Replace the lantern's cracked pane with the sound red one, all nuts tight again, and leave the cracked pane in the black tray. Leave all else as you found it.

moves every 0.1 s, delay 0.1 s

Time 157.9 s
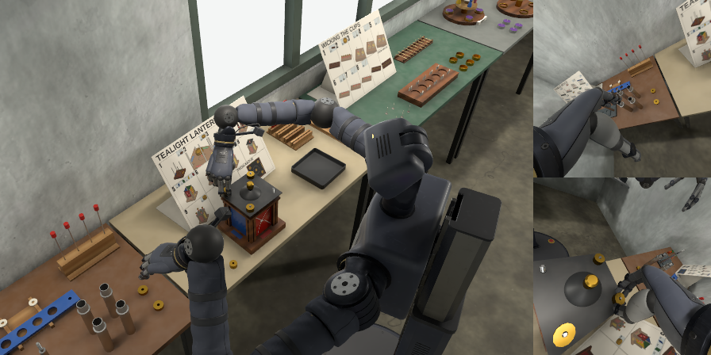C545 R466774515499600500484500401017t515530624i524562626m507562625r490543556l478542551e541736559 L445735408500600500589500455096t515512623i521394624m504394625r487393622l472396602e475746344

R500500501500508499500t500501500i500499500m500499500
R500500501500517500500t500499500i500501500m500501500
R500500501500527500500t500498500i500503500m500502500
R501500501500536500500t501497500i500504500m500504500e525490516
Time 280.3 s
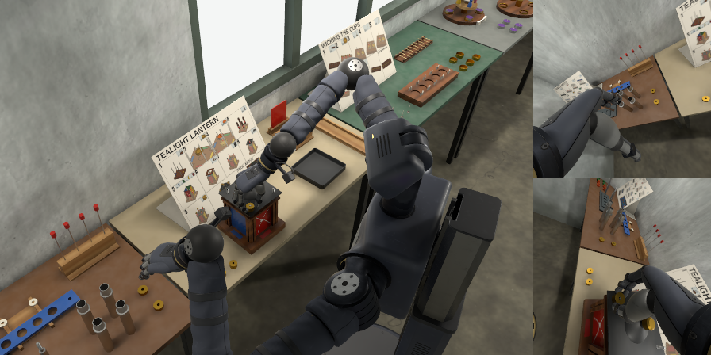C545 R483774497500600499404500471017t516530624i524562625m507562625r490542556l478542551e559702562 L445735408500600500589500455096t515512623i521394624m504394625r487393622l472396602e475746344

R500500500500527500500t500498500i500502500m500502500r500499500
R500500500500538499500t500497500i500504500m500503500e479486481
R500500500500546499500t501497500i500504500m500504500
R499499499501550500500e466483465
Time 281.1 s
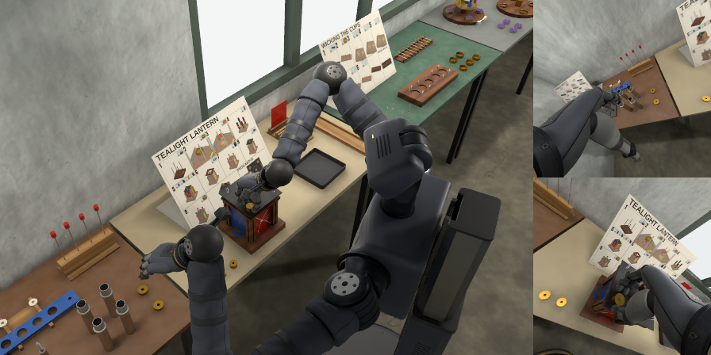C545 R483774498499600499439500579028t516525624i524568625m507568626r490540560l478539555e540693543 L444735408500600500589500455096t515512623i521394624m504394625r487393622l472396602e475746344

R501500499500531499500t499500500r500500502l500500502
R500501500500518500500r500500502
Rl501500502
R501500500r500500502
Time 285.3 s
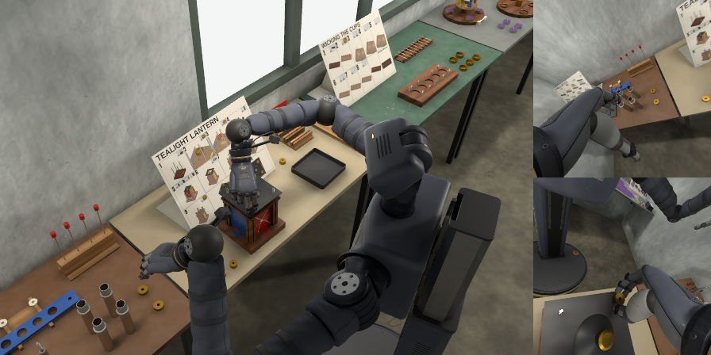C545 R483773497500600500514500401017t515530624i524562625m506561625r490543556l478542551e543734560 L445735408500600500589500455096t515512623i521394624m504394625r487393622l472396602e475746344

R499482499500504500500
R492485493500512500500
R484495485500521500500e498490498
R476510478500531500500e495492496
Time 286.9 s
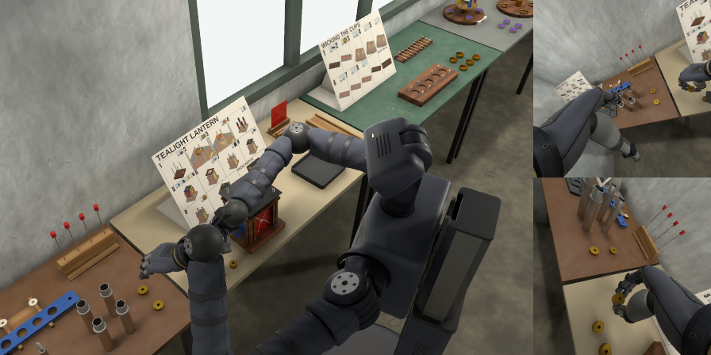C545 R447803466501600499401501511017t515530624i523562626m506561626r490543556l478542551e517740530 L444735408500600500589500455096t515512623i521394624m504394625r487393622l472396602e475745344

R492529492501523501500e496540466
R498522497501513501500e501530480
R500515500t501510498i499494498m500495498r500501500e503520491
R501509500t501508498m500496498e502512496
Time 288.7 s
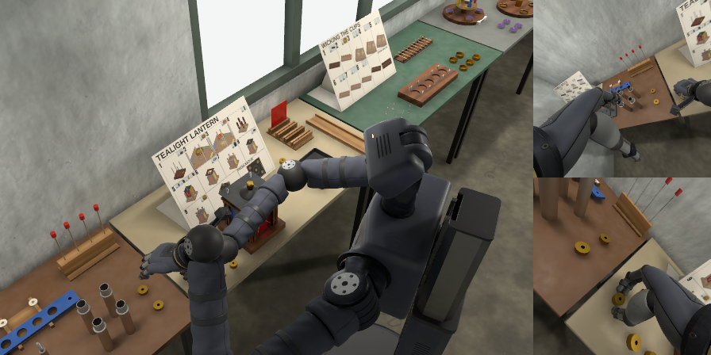C545 R443818462500600500411500546033t515522624i523570625m506570625r490543557l478541552e515759514 L445735408500600500589500455096t515512623i521394624m504394625r487393622l472396602e475745344

Rr500497504l500499503
Rr500497504l500500502
Rr500499504
Rr500500504l501500502
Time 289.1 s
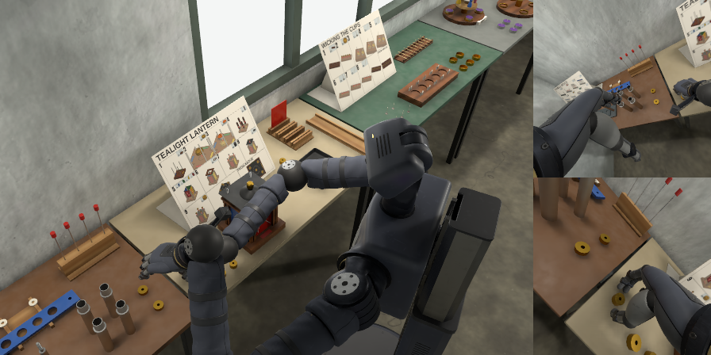C545 R443818462500600500411500546040t515519624i523574625m506574625r490540562l478540556e515759514 L445735408500600500589500455096t515512623i521394624m504394625r487393622l472396602e475745344

R500496500r500500502
R501491500r500500502l500500502
R502481503
R505471507500499500500
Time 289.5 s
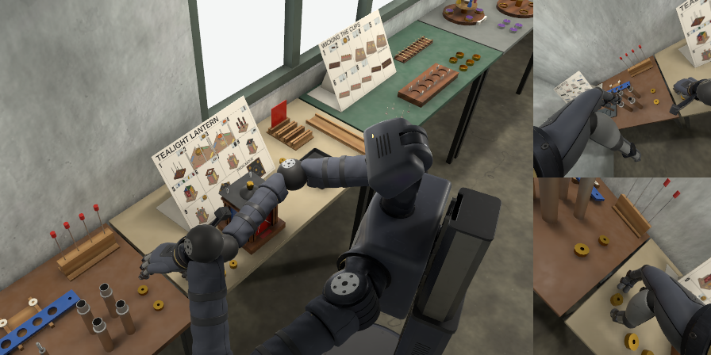C545 R443815462500600500411500546040t515519624i523574625m506574625r490540565l478540558e515758514 L444735408500600500589500455096t515512623i521394624m504394625r487393622l472396602e475745344

R512463516500497500500
R519458526500496500500l501499501e508478537
R524457533500495499500e513476543
R527459536500495499500e518479544
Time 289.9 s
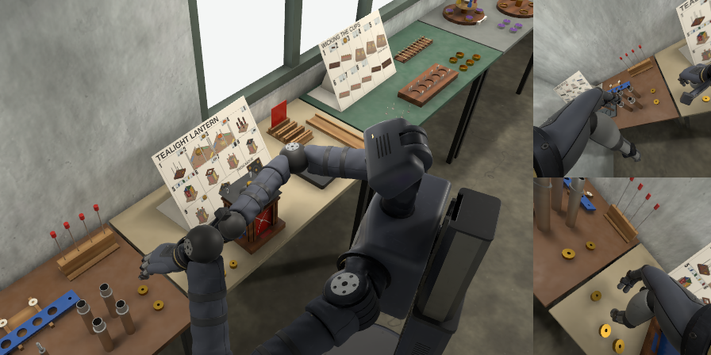C545 R449799470499600500409499542040t515519624i523574625m506574625r490540566l479539559e517751525 L444735408500600500589500455096t515512623i521394624m504394625r487393622l472396602e475745344

R528462537500495499500e522481543
R528462538500495499500e527481544
R529463539500495499500e529482540
R530465540500495499500e533484539
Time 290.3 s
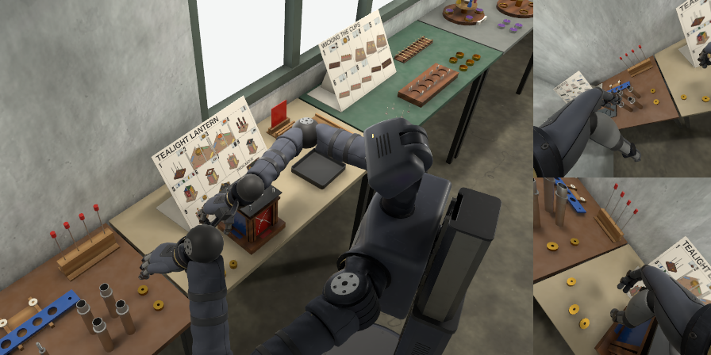C545 R461782486500600500406500535040t515519624i523574625m506574625r490540566l479539560e526743543 L444735408500600500589500455096t515512623i521394624m504394625r487393622l472396602e475745344

R531466541500495500500e537484537
R531467541500495500500e540485535
R530471540500495499500e541488531
R528475538500495499500e541492526
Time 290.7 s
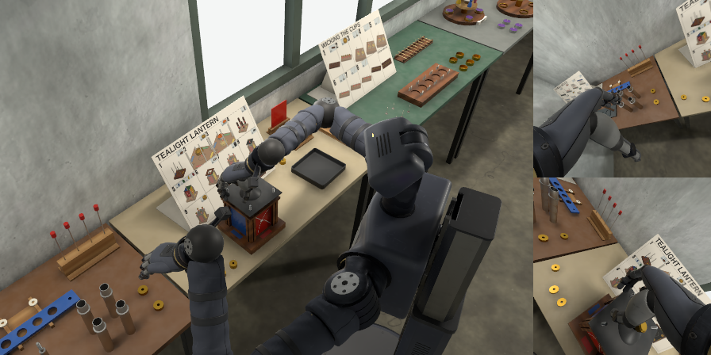C545 R474768503499600500404499528040t515519624i523574625m506574625r490540566l479539560e542736560 L445735408500600500589500455096t515512623i521394624m504394625r487393622l472396602e475745344

R523483531500496499500e536494520
R517493522
R509498513500499499500
R503500505
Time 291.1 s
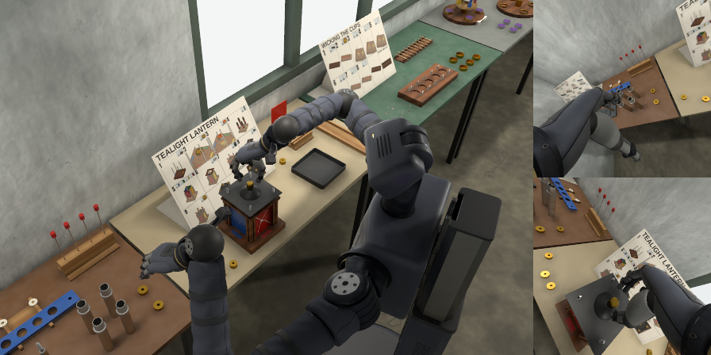C545 R483762515500600500403500524040t515519624i523574625m506574625r490540566l479539560e557734569 L445734408500600500589500455096t515512623i521394624m504394625r487393622l472396602e475746344

hold
hold
R500507499t500502500i500498500m500499500
R501515499t500505500i500495500m500495500
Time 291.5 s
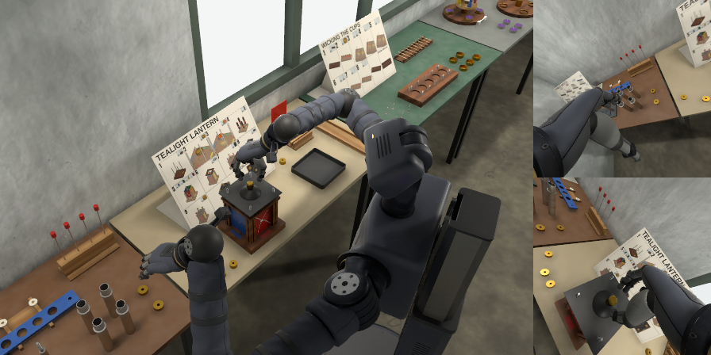C545 R483762516500600500403500524040t515519624i523574625m506574625r490540566l479539560e559734569 L445735408500600500589500455096t515512623i521394624m504394625r487393622l472396602e475746344

R501519499
R500517500t500504500i500495500m500495500
R500510500t500504500i500495500m500495500
Rt500504500i500495500m500495500
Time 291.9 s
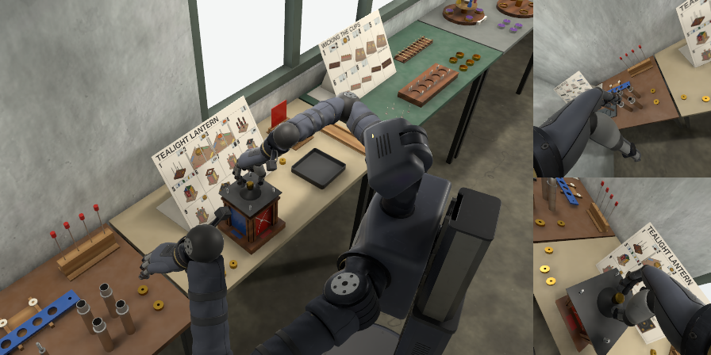C545 R483769515500600500403500524031t515524624i523569625m506569625r490540566l479539560e559737570 L445735408500600500589500455096t515512623i521394624m504394625r487393622l472396602e475746344

Rt500504500i500495500m500495500
Rt500504500i500495500m500495500
Rt500504500i500495500m500495500
Rt500504500i501500500m500495500
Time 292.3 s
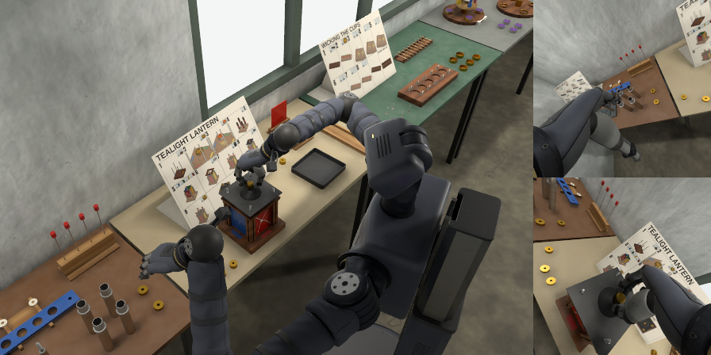C545 R483769515500600500403500524019t515528624i523563626m506562625r490540566l479539560e560738570 L445735408500600500589500455096t515512623i521394624m504394625r487393622l472396602e475746344

Rt500502500i500501500m500495500
Rt500505499i500495499m500498499
Rt501515495i498490497m499494496r500500497l500501498
Rt502520493i498488496m499492495l501500497
Rr500500497
Rt502519494i498488496m500492497r500500497l501500498
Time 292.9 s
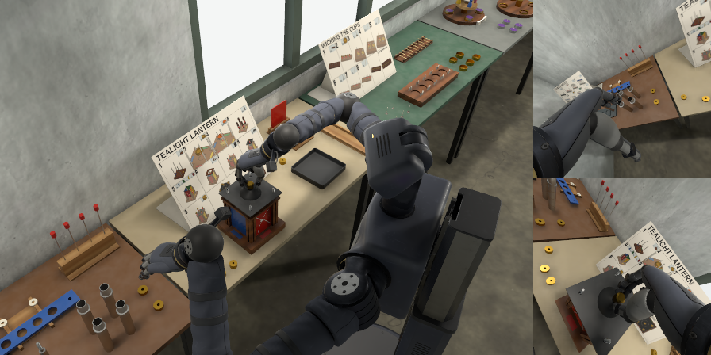C545 R483770515500600500403500524014t515531624i524561626m506559624r490540564l479539558e560738570 L444735408500600500589500455096t515512623i521394624m504394625r487393622l472396602e475746344

R500496500r500500497l500500498
R500492500r500500497l500500498
R500487500t502521493i498487496r500500497l500500498
R500484499t503524491i498486495m500491496l500501498
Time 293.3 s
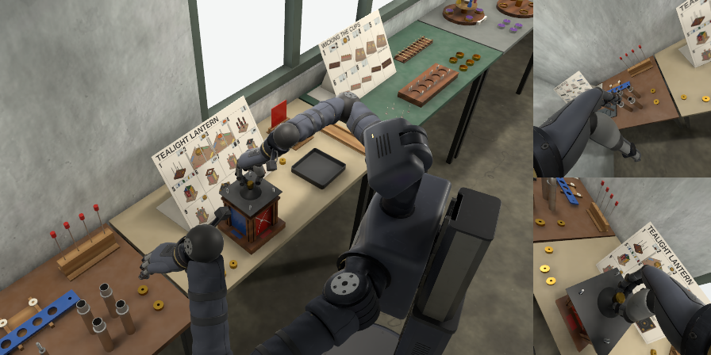C545 R483768515501600500403501524013t515532624i524561626m506558625r490540561l479539555e559737570 L444735408500600500589500455096t515512623i521394624m504394625r487393622l472396602e475746344

R501483499t503526490i498484495m499489495r500501497l500501498
R500484500t503526489i497484494l500501498
R500490500
Rm500490495r499501499l500501499
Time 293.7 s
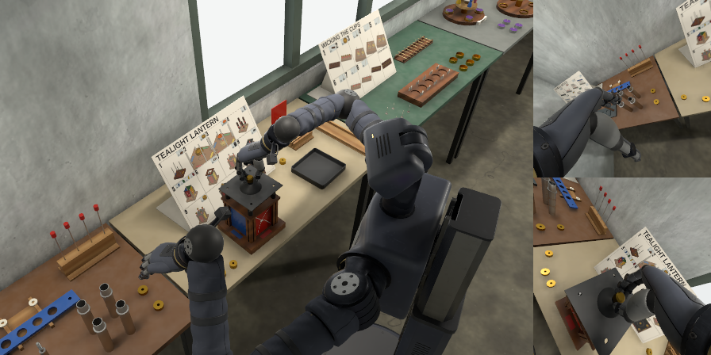C545 R483762515500600500403500523012t515532624i525561626m505557624r491541558l479540553e558734569 L444735408500600500589500455096t515512623i521394624m504394625r487393622l472396602e475746344

hold
hold
R504488504i497483493r500501499l500501499
R509478509500500501500
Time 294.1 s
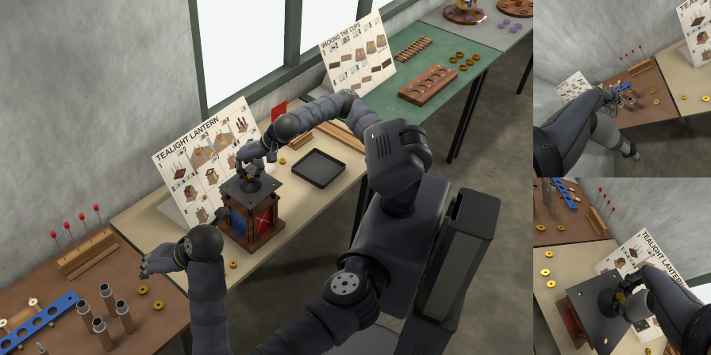C545 R483761515500600500403500524012t515533624i524562626m505557624r490541557l478541552e558734569 L444735408500600500589500455096t515512623i521394624m504394625r487393622l472396602e475746344

R519474521e527487510
R529478532499500501500
R536491540
R538508543
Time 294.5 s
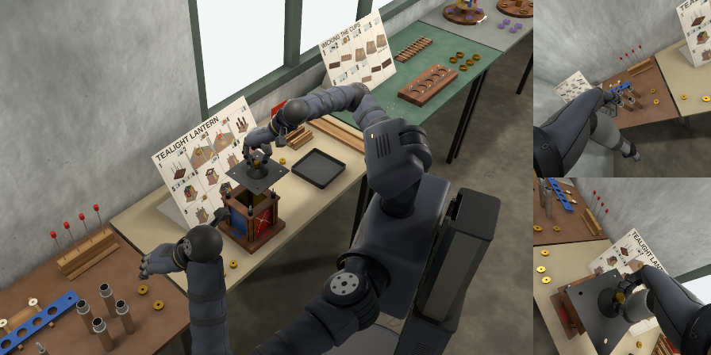C545 R491752524499600500403499524012t515533624i524562626m505557624r490542556l478542551e569730573 L444735408500600500589500455096t515512623i521394624m504394625r487393622l472396602e475745344

R534526539500499501500
R529540532
R523550524
R517555518
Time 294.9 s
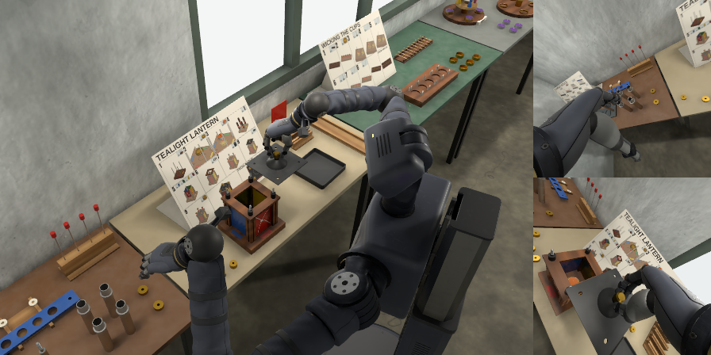C545 R505762540498600499403498523012t515533624i524562626m505557624r490542556l478542551e597736576 L445735408500600500589500455096t515512623i521394624m504394625r487393622l472396602e475745344

R512558513499500501500
R509559510
R507557506500500501500
R504553503
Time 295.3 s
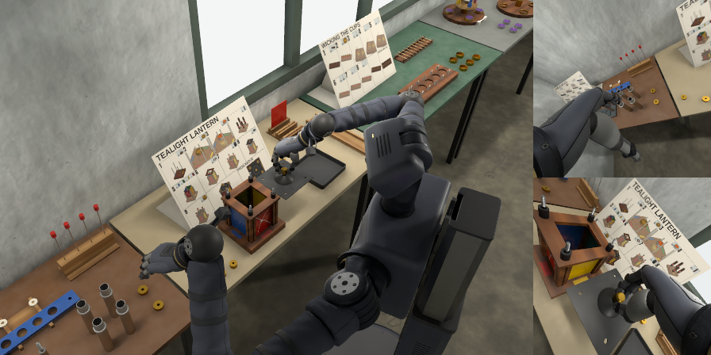C545 R511784546497600498403498523012t515533624i524562626m505557624r490542556l478542551e611740574 L444735408500600500589500455096t515512623i521394624m504394625r487393622l472396602e475745344

R502543501500500501500
R501531500
R501515500
R500504500
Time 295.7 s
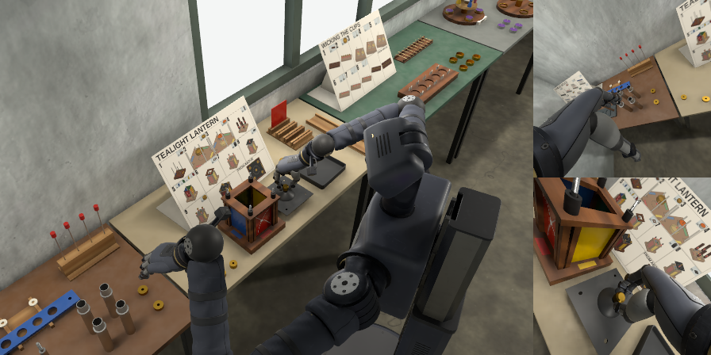C545 R512807548496600498403497522012t515533624i524562626m505557624r490542556l478542551e612744573 L444735408500600500589500455096t515512623i521394624m504394625r487393622l472396602e475745344

R500499500
hold
hold
hold
R500504500t502525490i497482493m500491496r500501500
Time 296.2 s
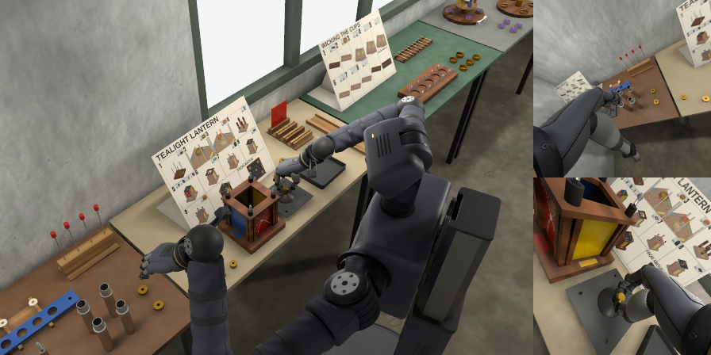C545 R512808548496600499403496522012t515533624i524562626m505557624r490542556l478542551e612744573 L444735408500600500589500455096t515512623i521394624m504394625r487393622l472396602e475745344

R500509500e497499501
R500509499
R499504500
hold
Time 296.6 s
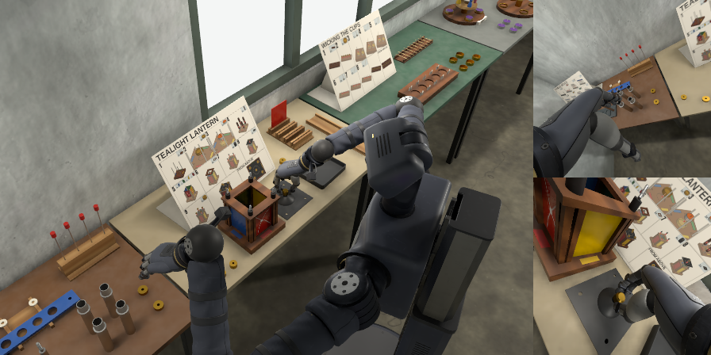C545 R512811548496600498403496522012t514533624i523562626m505558625r490543556l478542551e611744573 L444735408500600500589500455096t515512623i521394624m504394625r487393622l472396602e475745344

R500500500
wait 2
Rt501513496i499491497m500495498
Rt501500500i500499500m500499500
Rt500499500i500502500m500501500
Rt500498500i499503500m500503500
Rt500497500i499504500m500504500
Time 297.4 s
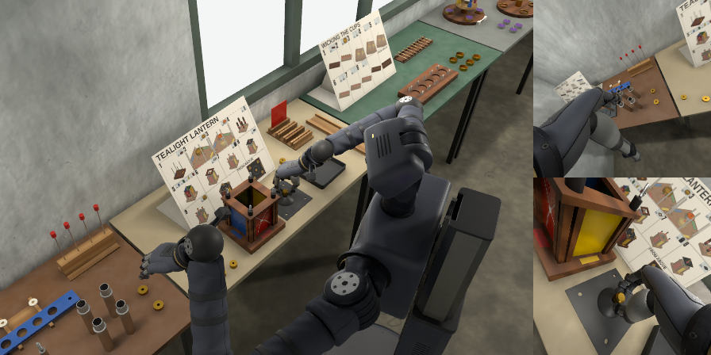C545 R512811548496600499403496522016t515530624i524563626m505559625r490543556l478542551e611745573 L445735408500600500589500455096t515512623i521394624m504394625r487393622l472396602e475745344

Rt500493500i500507500m500510500r500499502l500499501
Rt500486500i500513499m500518500r500498504l501497503
Rt500488500m501515500r500499503l500499504
Rt500493500m501509500r500499506l501498504
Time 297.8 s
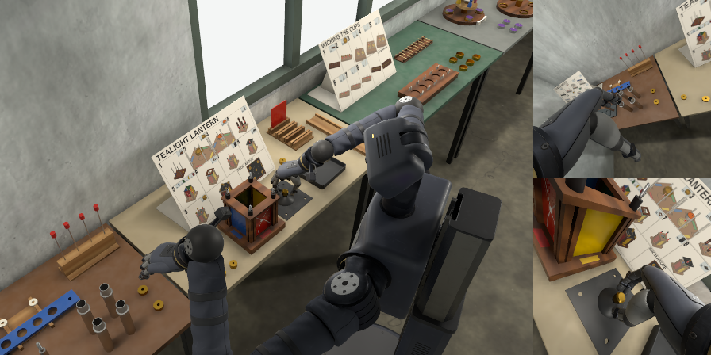C545 R512812548496600499403496522037t514521624i523573626m505573625r490541559l478540553e611745573 L445735408500600500589500455096t515512623i521394624m504394625r487393622l472396602e475745344

Rl500499506
Ri501500500r500499505
Rt501500500r500500502l500500503
Rr500500502
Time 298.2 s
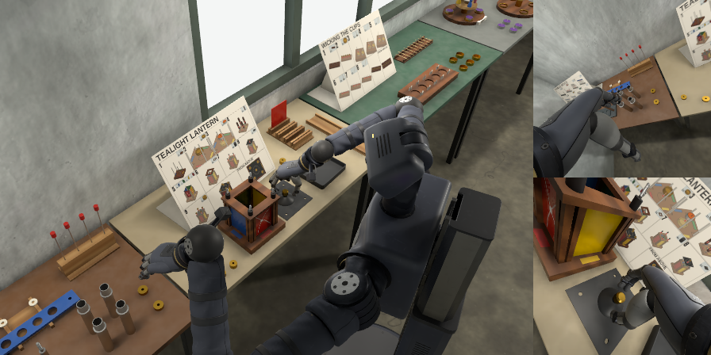C545 R512812548496600499403496522046t514516624i524578625m506578625r490540564l478539559e611745573 L445735408500600500589500455096t515512623i521394624m504394625r487393622l472396602e475745344

hold
R500497500
R500493500
R500484500501501500500
R500473500501503500500
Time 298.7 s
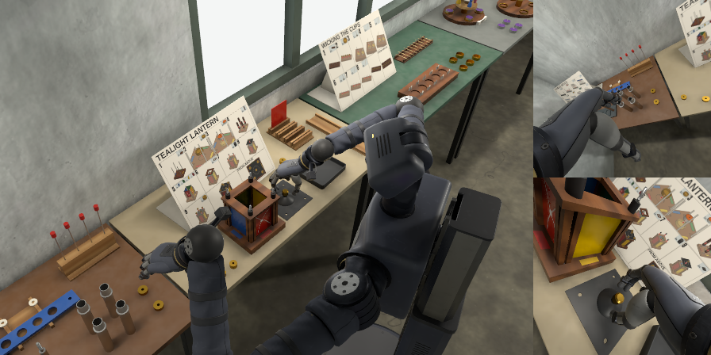C545 R512810548496600498403496522046t515517624i524577625m506578625r490541566l478539559e611744573 L445735408500600500589500455096t515512623i521394624m504394625r487393622l472396602e475745344

R497461498500506500500
R492450495499510499500
R486446490500512499500
R479448486500512499500
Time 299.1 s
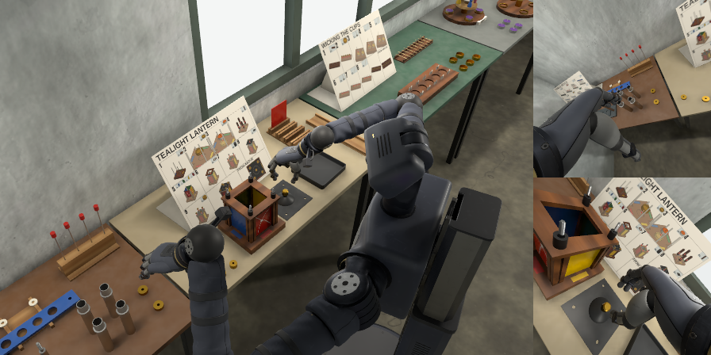C545 R510791546496600499406497533046t515517624i524577625m506578625r490541566l478539559e610742574 L445734408500600500589500455096t515512623i521394624m504394625r487393622l472396602e475745344

R471453481500512498500e439497505
R463459477500513498500e428494502
R458467474500513498500
R454474471500513499500
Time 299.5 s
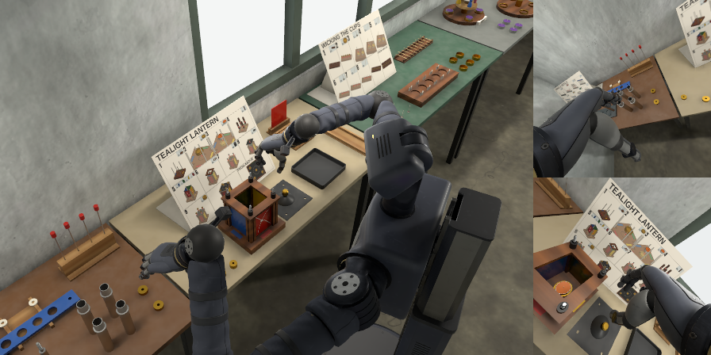C545 R497772538498600499414498551046t515517624i524577625m506578625r490541566l478539559e586740576 L445735408500600500589500455096t515512623i521394624m504394625r487393622l472396602e475746344

R453483470500512499500
R455492470500512499500
R462501475501510499500
R473508482501508500500
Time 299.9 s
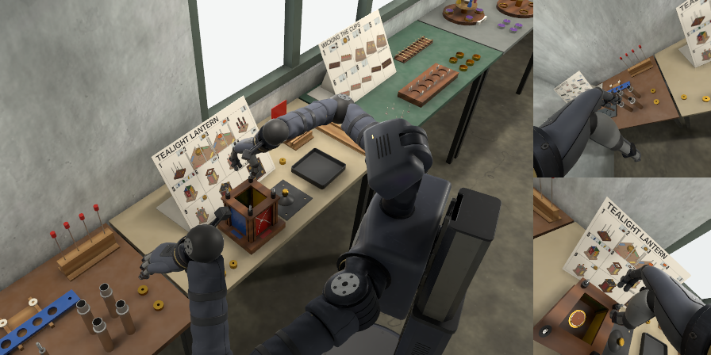C545 R477766525500600499424500565046t515517624i524577625m506578625r490541566l478539559e554738567 L444735408500600500589500455096t515512623i521394624m504394625r487393622l472396602e475746344

R485509490500505500500
R495505497
hold
R500500500
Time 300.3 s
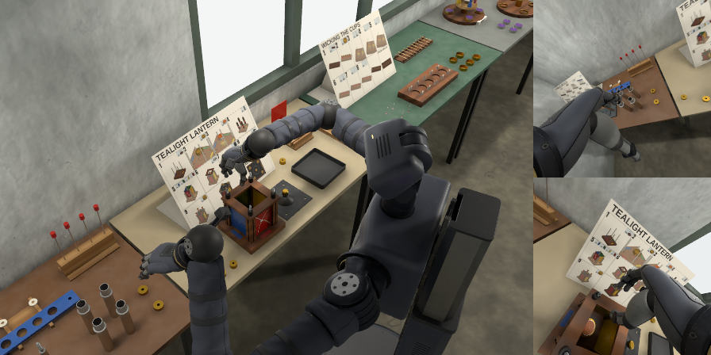C545 R471769522501600500428501570046t515517624i524577625m506578625r490541566l478539559e544739561 L445735408500600500589500455096t515512623i521394624m504394625r487393622l472396602e475746344

hold
R500505500t500505500i500496500m500496500e502498501
R500512500 Le501498499
R500519500i500495500m500496500
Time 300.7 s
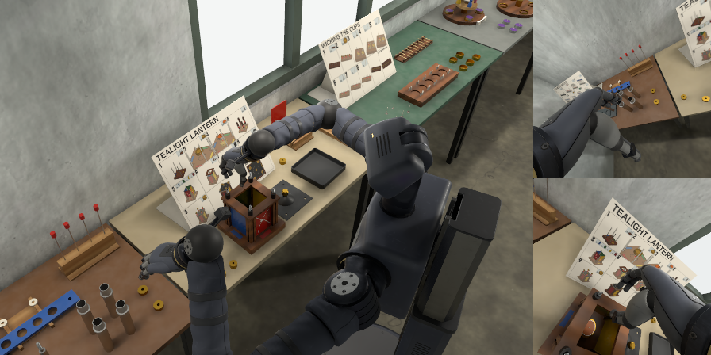C545 R471770522501600500428501570042t515519624i524575625m506576625r490541566l478539559e544738561 L444734408500600500589500455096t515512623i521394624m504394625r487393622l472396602e475745344

R500526500t500503500i500496500m500496500
R500526500t500503500i500496500m500496500
R500523500t500503500i500496500m500496500
R500515500t500503500i500496500m500496500
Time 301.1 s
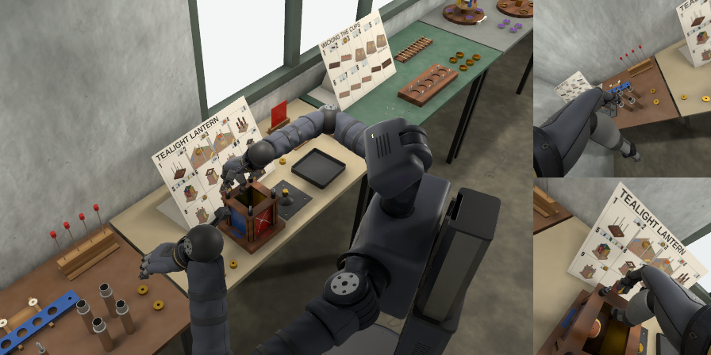C545 R471781522500600500428501570033t515523624i524570625m506571625r490541566l478539559e545744561 L444735408500600500589500455096t515512623i521394624m504394625r487393622l472396602e475745344

Rt500503500i500496500m500496500
R500501500t500503500i500496500m500496500
Rt500504500i500496500m500496500
Rt500499500i500501500m500496500
Rt500505499i499498499m500499499
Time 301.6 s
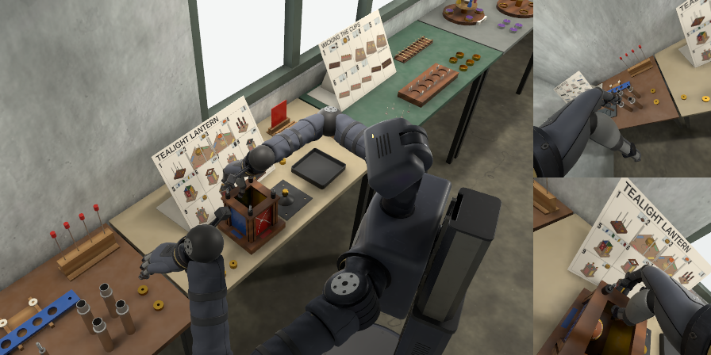C545 R471783522500600500428500570026t515525624i524566625m506566625r490541566l478539559e546746561 L445735408500600500589500455096t515512623i521394624m504394625r487393622l472396602e475745344

R501498500t501515496i499493498m500495498r500500498l501500498
R501496500t502525492i498488497m500490496r500500497
R500492500t502526491i498487496m499488495l501501497
R500488500t502526491i498487496m499488495r500500497e498490500
